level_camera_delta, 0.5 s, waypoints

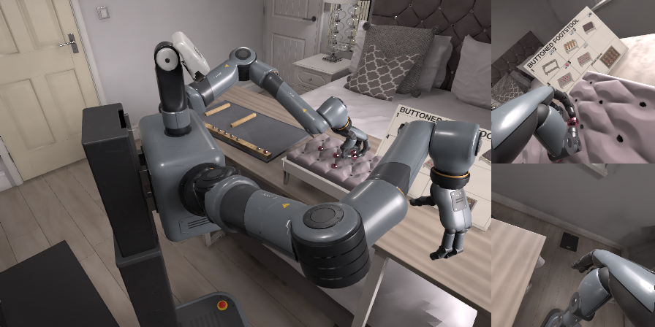R 406 524 512, -16 89 42, 34 45 -83, 96, tips 17 -13 122, 29 102 125, 6 107 124, -18 107 121. L 359 608 920, 1 100 1, -89 1 -45, 6, tips 17 -30 107, 25 -62 109, 6 -45 64, -14 -43 56. Base. Camera 767, -1 56 83, 100 2 0

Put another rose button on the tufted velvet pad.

R500500500t500500500i501503498m500500500r500500500 L501510498500500500494t501494498i500507497m500500500r500501500 B500500500
